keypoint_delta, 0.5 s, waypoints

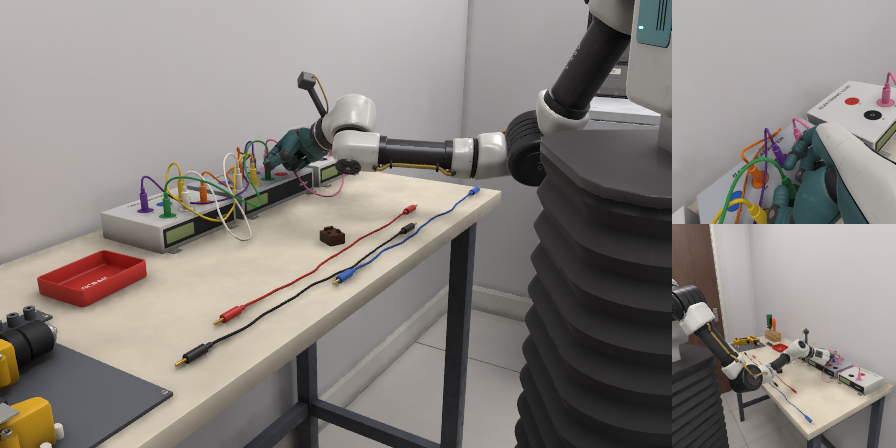R -141 317 1244, -81 59 -4, -4 1 100, 9, tips 17 29 106, 18 64 107, 6 43 72, -10 41 62, -22 39 56. Base. Camera 390, 0 33 94, 100 1 0

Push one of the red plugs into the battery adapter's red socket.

R537466465519515473507512480t500500500i500501500m500500501r500500503l501500503 B500500500
